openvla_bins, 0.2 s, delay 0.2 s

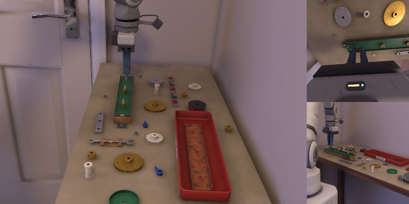R -81 -100 998, -5 88 47, 2 47 -88, 12. Base. Camera 444, 5 -88 -47

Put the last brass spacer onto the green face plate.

128 131 130 128 128 128 0 128 128 128
